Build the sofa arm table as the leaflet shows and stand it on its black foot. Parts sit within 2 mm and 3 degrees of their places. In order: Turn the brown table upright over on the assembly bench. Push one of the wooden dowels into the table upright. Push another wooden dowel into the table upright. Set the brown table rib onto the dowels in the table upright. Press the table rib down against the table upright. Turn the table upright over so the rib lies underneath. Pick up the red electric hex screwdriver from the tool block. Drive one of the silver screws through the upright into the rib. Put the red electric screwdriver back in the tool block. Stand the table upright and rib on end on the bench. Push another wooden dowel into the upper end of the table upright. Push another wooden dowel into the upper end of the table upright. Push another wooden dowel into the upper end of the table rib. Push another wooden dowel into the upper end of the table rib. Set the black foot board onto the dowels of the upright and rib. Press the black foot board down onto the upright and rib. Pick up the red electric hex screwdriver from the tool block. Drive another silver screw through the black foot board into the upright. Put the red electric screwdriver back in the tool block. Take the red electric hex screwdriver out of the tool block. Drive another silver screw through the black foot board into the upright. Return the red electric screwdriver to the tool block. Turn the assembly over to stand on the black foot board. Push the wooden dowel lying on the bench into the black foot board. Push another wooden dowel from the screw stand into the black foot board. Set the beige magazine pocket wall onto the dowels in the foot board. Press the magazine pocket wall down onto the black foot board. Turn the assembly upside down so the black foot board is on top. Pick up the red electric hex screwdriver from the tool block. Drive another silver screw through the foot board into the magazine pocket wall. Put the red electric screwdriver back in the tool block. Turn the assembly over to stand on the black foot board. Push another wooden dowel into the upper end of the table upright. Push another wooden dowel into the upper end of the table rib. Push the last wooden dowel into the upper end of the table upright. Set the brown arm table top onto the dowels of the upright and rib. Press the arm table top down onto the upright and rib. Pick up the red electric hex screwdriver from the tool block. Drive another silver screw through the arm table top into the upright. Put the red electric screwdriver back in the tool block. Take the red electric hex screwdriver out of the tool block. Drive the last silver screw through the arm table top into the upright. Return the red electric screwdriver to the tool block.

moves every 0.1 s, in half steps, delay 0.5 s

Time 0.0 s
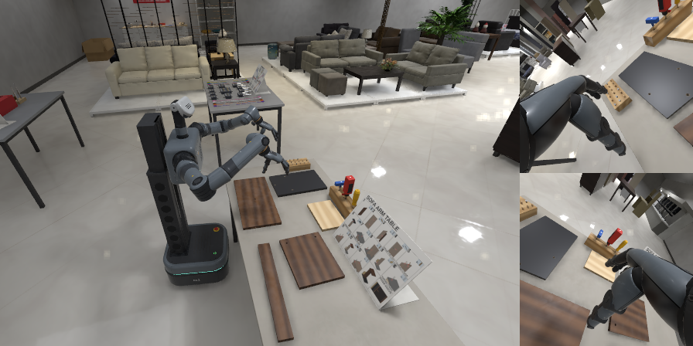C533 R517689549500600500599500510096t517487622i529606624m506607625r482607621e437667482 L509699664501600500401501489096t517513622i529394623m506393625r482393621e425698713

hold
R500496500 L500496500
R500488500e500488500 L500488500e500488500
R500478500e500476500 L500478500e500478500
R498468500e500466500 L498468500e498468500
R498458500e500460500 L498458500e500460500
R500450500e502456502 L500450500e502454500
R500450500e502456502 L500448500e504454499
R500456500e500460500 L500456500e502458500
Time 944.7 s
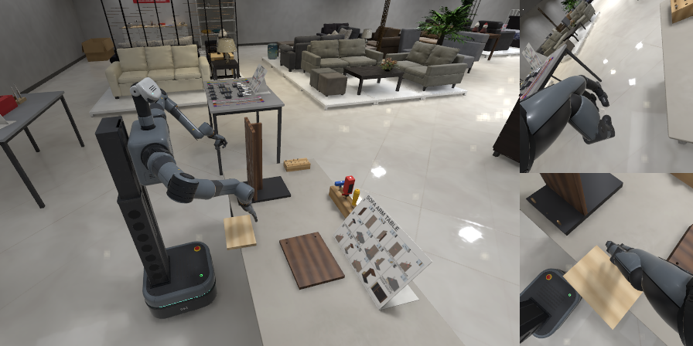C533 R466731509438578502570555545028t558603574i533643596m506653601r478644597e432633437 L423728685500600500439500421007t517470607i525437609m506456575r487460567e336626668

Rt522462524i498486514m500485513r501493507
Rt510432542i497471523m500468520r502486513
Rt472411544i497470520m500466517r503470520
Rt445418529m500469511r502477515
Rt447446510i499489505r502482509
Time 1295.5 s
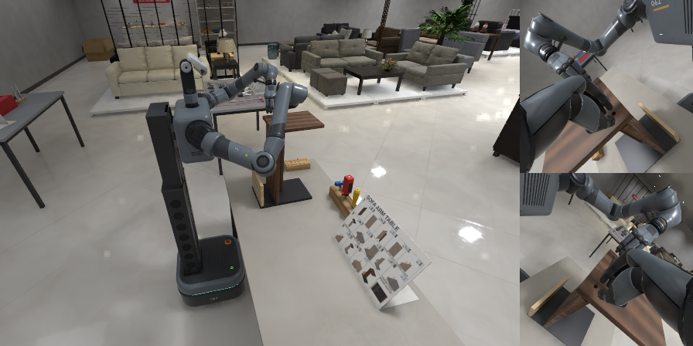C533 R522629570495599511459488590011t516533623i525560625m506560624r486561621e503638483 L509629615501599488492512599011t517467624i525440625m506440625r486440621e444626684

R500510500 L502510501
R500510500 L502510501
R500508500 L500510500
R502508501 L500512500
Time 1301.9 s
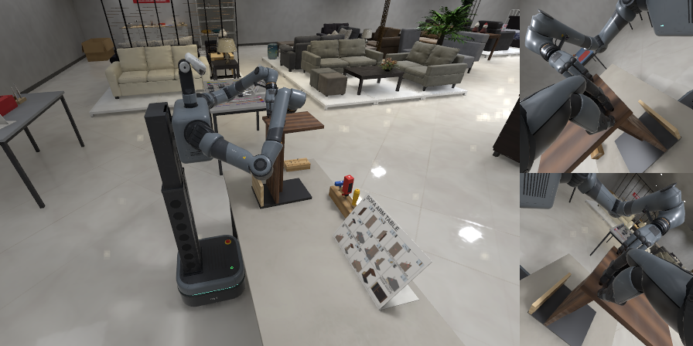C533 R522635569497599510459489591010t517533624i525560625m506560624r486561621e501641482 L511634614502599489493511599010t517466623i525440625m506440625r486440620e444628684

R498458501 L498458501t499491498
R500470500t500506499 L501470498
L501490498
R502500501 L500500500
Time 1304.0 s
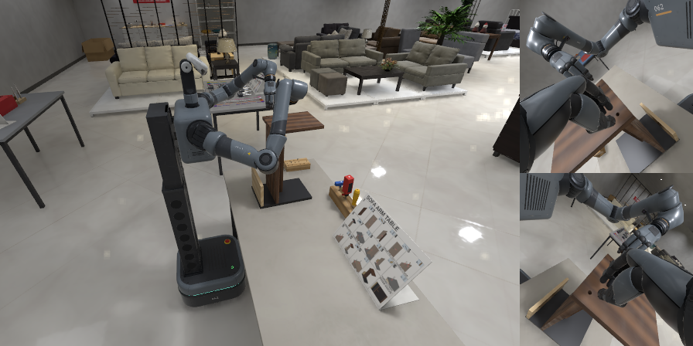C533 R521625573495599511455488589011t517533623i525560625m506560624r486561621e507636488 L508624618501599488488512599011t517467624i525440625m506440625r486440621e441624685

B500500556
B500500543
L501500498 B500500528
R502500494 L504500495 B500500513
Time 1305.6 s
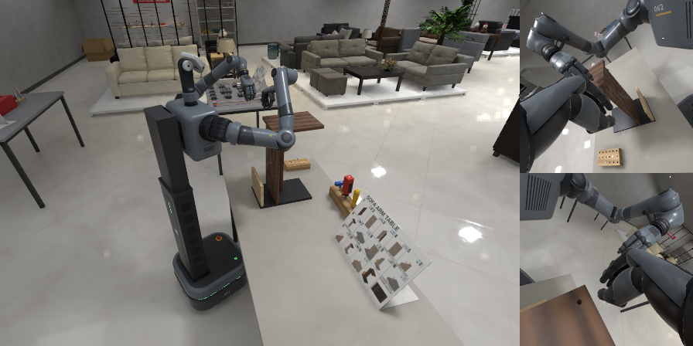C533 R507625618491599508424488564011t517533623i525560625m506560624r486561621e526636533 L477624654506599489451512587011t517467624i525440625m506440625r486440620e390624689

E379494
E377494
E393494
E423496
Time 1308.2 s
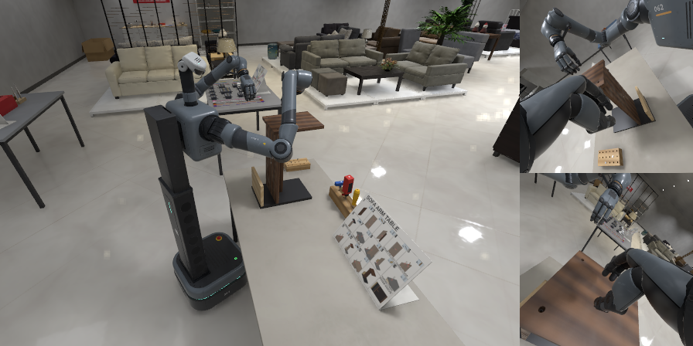C533 R536620589495600508478491597056t517510624i527583625m506584625r484583621e520633500 L477624654506599489451513586011t517467624i525440625m506440625r486440620e390624689

R573512454496536500500
R571512454496536500500
R571512454496536498500
R571512454498536498500
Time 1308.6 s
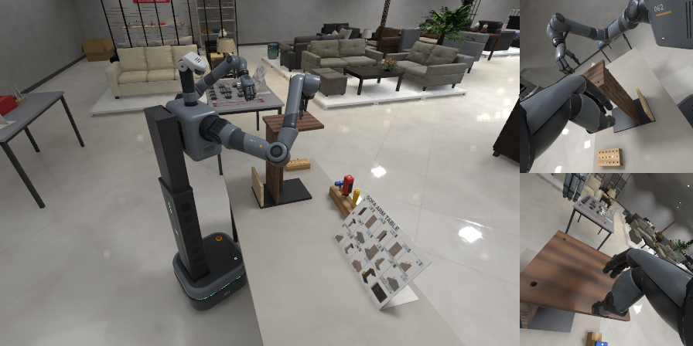C533 R550622580496600508503492600064t517506624i527587625m506587625r484587621e517633494 L477624654506599489451513586011t517467624i525440625m506440625r486440620e390624689

R571514454498538500500
R571518458496536500500
R569524463496536500500
R570536471498536498500
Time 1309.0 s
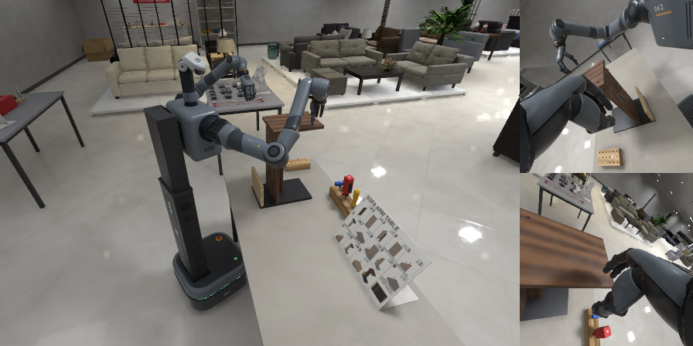C533 R566624570497600506530495595064t517506624i527587625m506587625r484587621e515631490 L477624654506599489451512586011t517467624i525440625m506440625r486440620e390624689

R567550479496536498500
R559564489496532500500
R554572500498528500500
R547580508498526498500
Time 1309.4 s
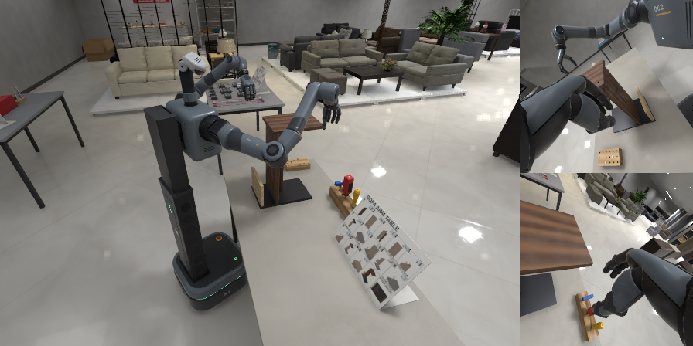C533 R584628559499600505558497581064t517506624i527587625m506587625r484587621e514629488 L477624654506599489451512587011t517467624i525440625m506440625r486440620e390624689

R541582513498524498500
R537584515498522500500
R537584517498522500500
R537584517498522498500
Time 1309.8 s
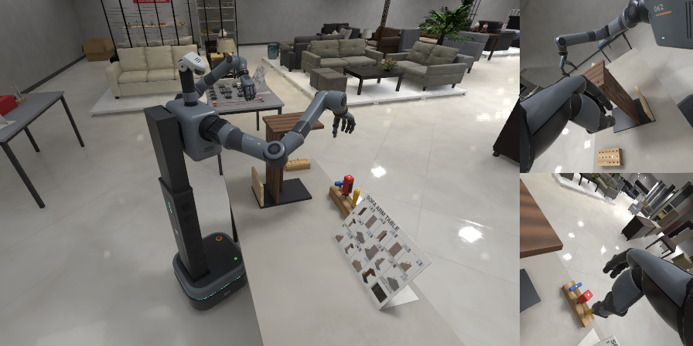C533 R598640555499600503577499564064t517506624i527587625m506587625r484587621e516632491 L477624654506599489451512587011t517467624i525440625m506440625r486440620e390624689

R539584517498522498500
R539584517500522500500
R537584517500522500500
R531580516498520498500
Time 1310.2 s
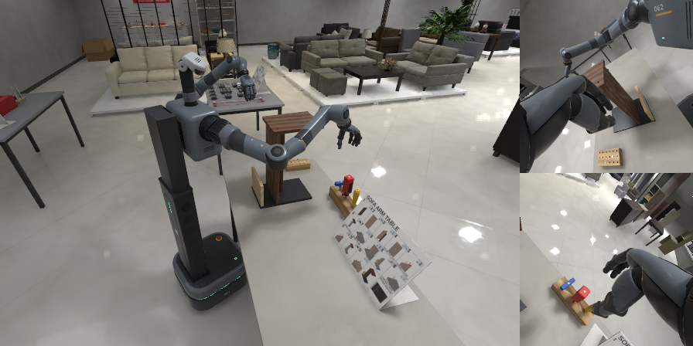C533 R607655556499600502586500550064t517506624i527587625m506587625r484587621e517637494 L477624654506599489451512587011t517467624i525440625m506440625r486440620e390624689

R523574514498516498500
R513564511
R504552506500502498500e497514510
R498550502e496512502
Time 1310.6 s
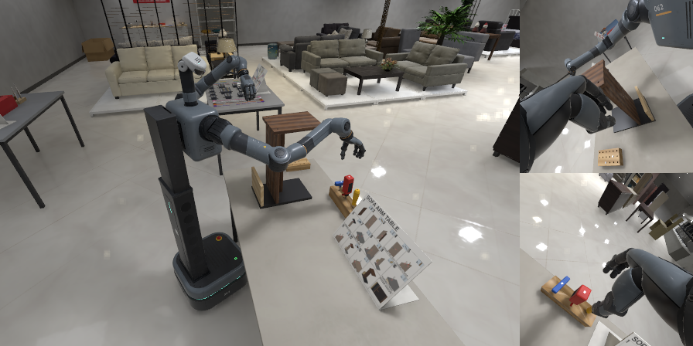C533 R616674559499600501594500535064t517506624i527587625m506587625r484587621e519644503 L477624654506599489451512587011t517467624i525440625m506440625r486440620e390624689

R498546500
R500528502
R500508502
hold
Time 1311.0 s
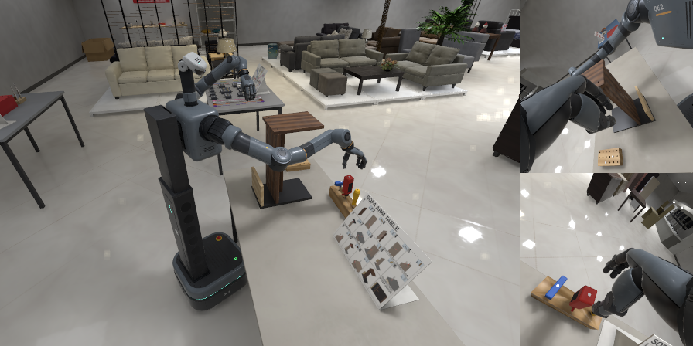C533 R622689562499600500597501524064t517506624i527587625m506587625r484587621e520649511 L478624654506599489451512586011t517467624i525440625m506440625r486440620e390624689

hold
hold
hold
R500500498
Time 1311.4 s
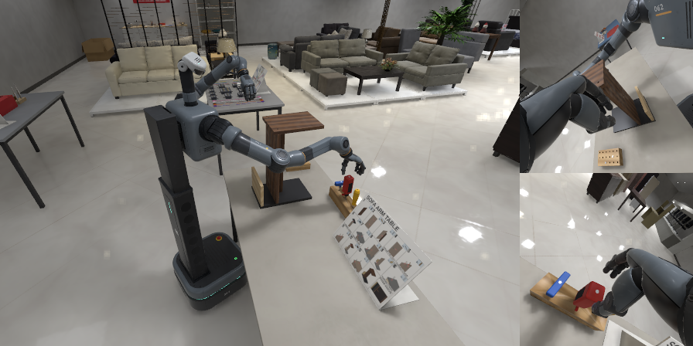C533 R622699562500600500597500524064t517506624i527587625m506587625r484587621e519651512 L477624654506599489451512586011t517467624i525440625m506440625r486440620e390624689

R502500498
hold
hold
hold
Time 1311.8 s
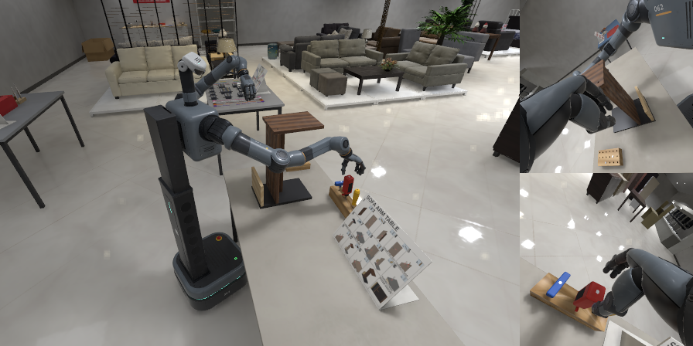C533 R621698562500600500597500524064t517506624i527587625m506587625r484587621e519651512 L477624654506599489451512587011t517467624i525440625m506440625r486440620e390624689

R496512500500488500500
R494526502500476500500
R496536500500482500500
R498542500500490500500
R498544500
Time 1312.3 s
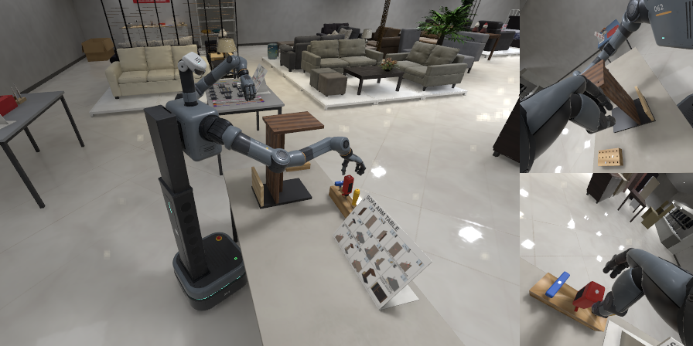C533 R622699562500600500597500524064t517506624i527587625m506587625r484587621e519651512 L477624654506599489451512587011t517467624i525440625m506440625r486440620e390624689

R498544500
R498544500
R500546498
R500546500
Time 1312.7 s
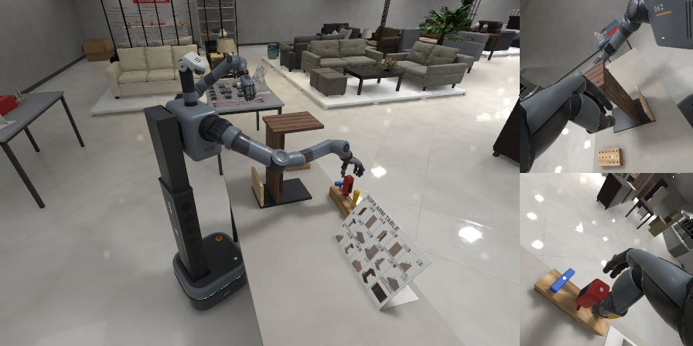C533 R621705562500600500594500535064t517506624i527587625m506587625r484587621e518653512 L477624654506599489451512587011t517467624i525440625m506440625r486440620e390624689

R500540500
R500524500
R500508500
hold
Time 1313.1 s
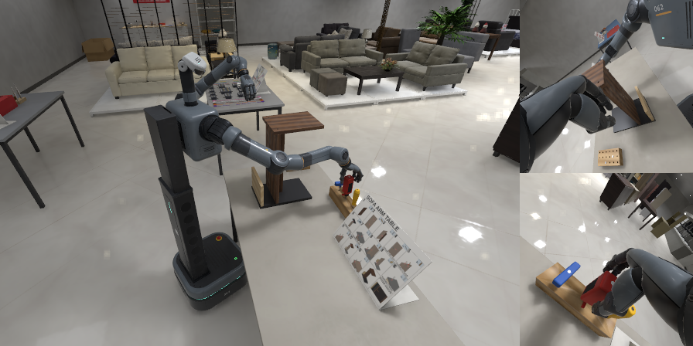C533 R621715562500600500593500536064t517506624i527587625m506587625r484587621e517656516 L477624654506599489451512587011t517467624i525440625m506440625r486440620e390624689

Rt500503500i500497500m500497500r500497500
Rt500505500i500495500m500495500r500495500
Rt500505500m500495500
Rt500505500i500495500m500495500r500495500
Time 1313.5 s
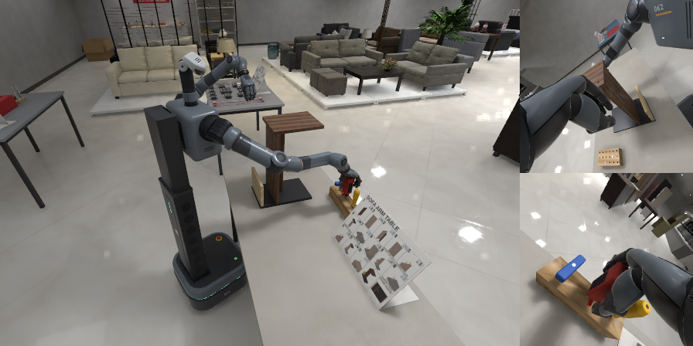C533 R621722562500600500593500536064t517506624i527587625m506587625r484587621e517657518 L478624654506599489451512586011t517467624i525440625m506440625r486440620e390624689

Rt500504500i500495500m500495500r500495500
Rt500504500i500495500m500495500r500495500
Rt500504500i500495500m500495500r500495500
Rt500504500i500495500m500495500r500495500
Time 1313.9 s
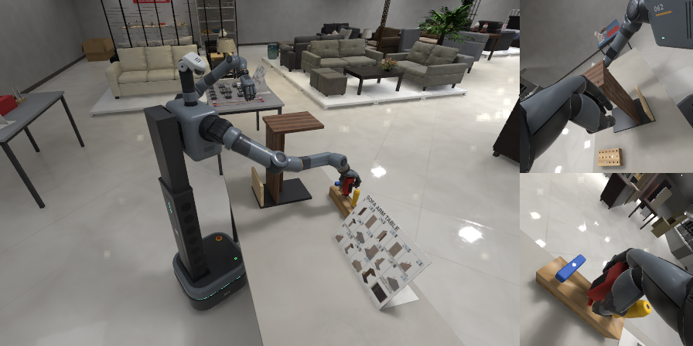C533 R621722562500600500593500536058t517509624i527583625m506584625r484584621e517658518 L477624654506599489451512586011t517467624i525440625m506440625r486440620e390624689

Rt500504500i500495500m500499500r500495500
Rt500504500i500501500m500501500r500495500
Rt500504500r500495500
Rt500504500r500495500
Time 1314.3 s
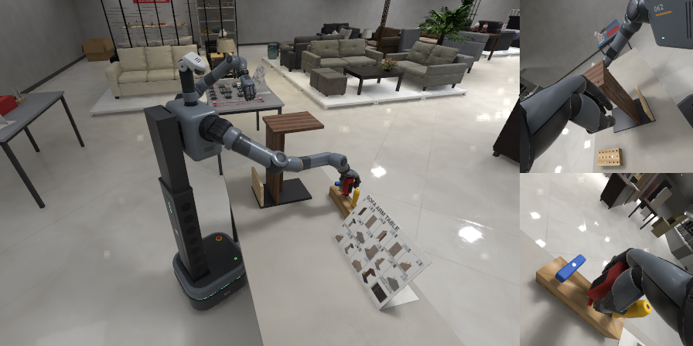C533 R621722562500600500593500536047t517514624i526577625m506578625r485577621e517658518 L477624654506599489451512586011t517467624i525440625m506440625r486440620e390624689

Rt500504500r500495500
Rt500504500r500495500
Rt500508498i500495499m500497499r500503500
Rt502527492i499484497m500491498
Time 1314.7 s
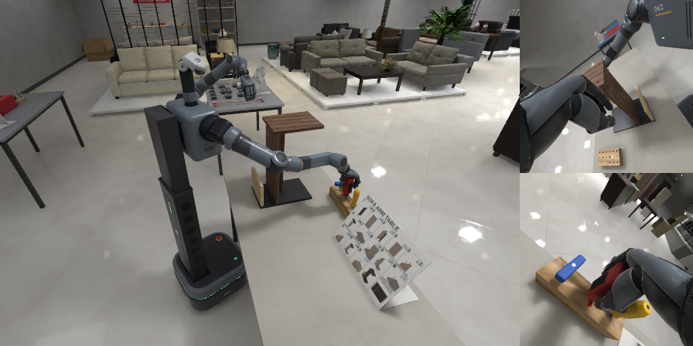C533 R621722562500600500593500536042t517519624i526577625m506577625r485571621e517658518 L477624654506599489451512586011t517467624i525440625m506440625r486440620e390624689

Rt505542482i498474493m500485496
Rt504537485i498477494m500487496
Rt505532488i498479495r500499500
Rm500486496
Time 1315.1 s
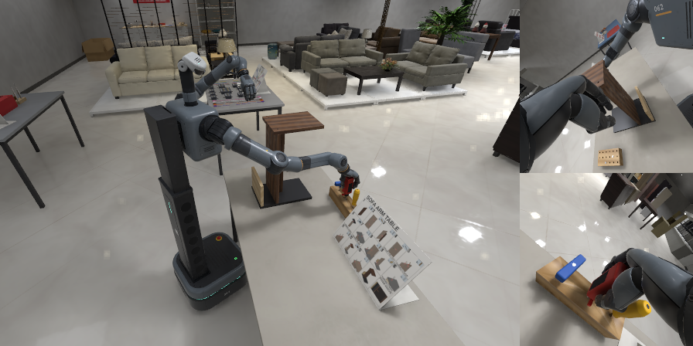C533 R621722562500600500593500536040t517521624i526578625m506578625r486567621e517658518 L477624654506599489451512587011t517467624i525440625m506440625r486440620e390624689

hold
hold
R500488500
R500476500
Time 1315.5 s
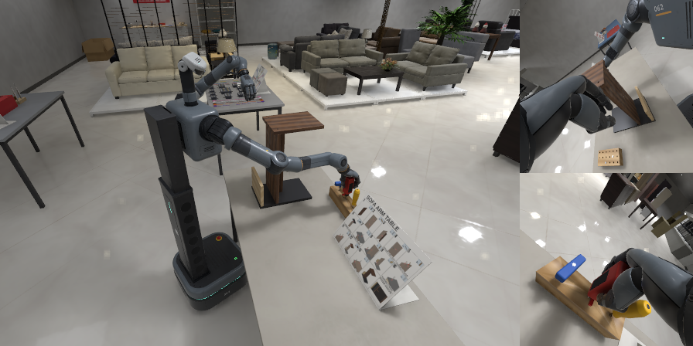C533 R621722562500600500593500536036t515525623i526576624m506578624r485572621e517658518 L478624654506599489451512587011t517467624i525440625m506440625r486440620e390624689

R500458500t506534487i498477494m500485496
R500444500t506538484i498474494m500484496
R500434500t507543480i498472492m500482495
R498434500t507544478i498470491
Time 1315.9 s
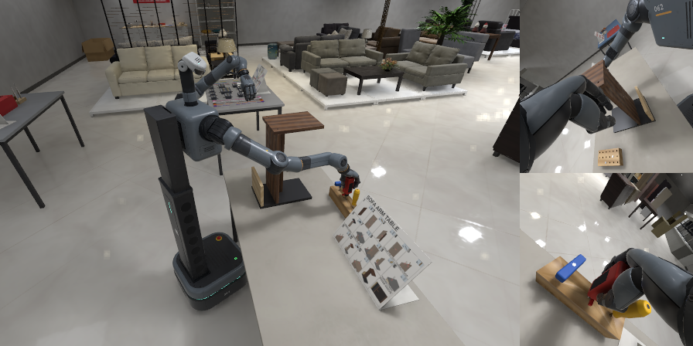C533 R621722562500600500593500536036t516525623i526576624m506578624r485571621e517658518 L477624654506599489451512587011t517467624i525440625m506440625r486440620e390624689

R498434500
R498432498
R494424494e504472474
R487416491e503468466
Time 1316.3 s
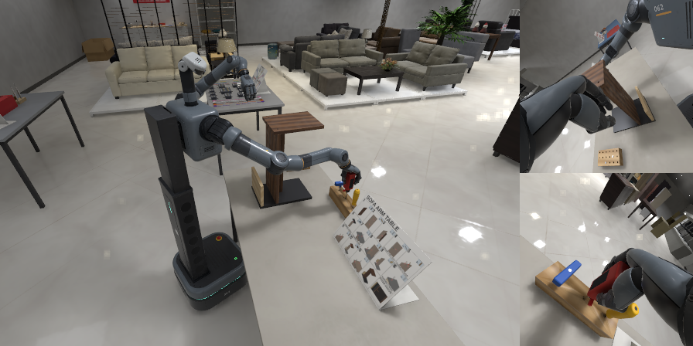C533 R621711562500600500593500536035t516525623i526576625m506577625r485570621e518655514 L478624654506599489451512586011t517467624i525440625m506440625r486440620e390624689

R479414484502502500500
R468416476502506502500
R457420467500510502500
R449424462500512502500t509544479m500481494
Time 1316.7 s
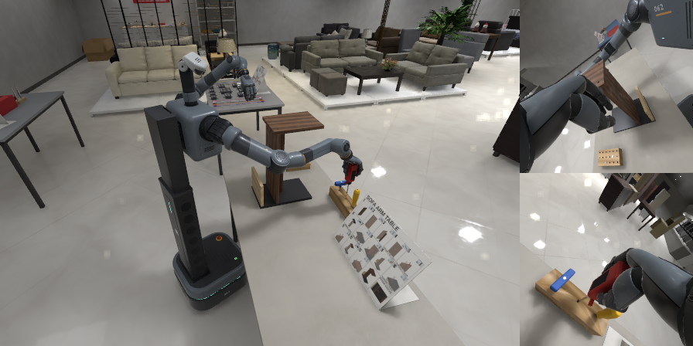C533 R621698562500600500593500536035t515525623i526576625m506578625r485570621e518652511 L478624654506599489451512586011t517467624i525440625m506440625r486440620e390624689

R447426458500514502500
R445428458500514500500
R443430458500514502500
R442428456500516502500
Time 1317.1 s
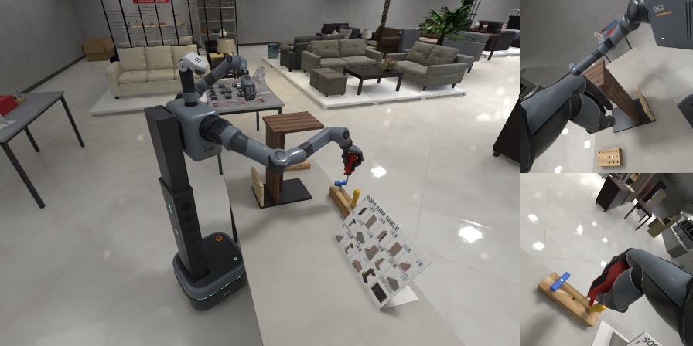C533 R614678556500600500595500532035t515525623i526576625m506578625r485570621e516644498 L478624654506599489451512586011t517467624i525440625m506440625r486440620e390624689

R444426456500516502500
R442428456500514502500
R442428456500514502500
R442428456500514502500
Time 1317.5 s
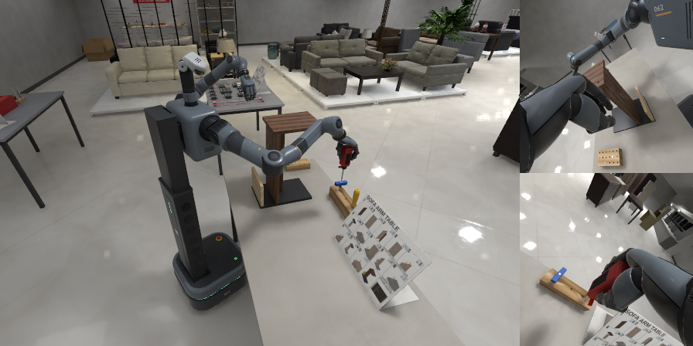C533 R602663547500600500598500522035t516525623i526576625m506578625r485570621e510638485 L478624654506599489451512587011t517467624i525440625m506440625r486440620e390625689

R444430456500514504500
R444430456500514504500
R442430456500514502500
R447434458500514502500
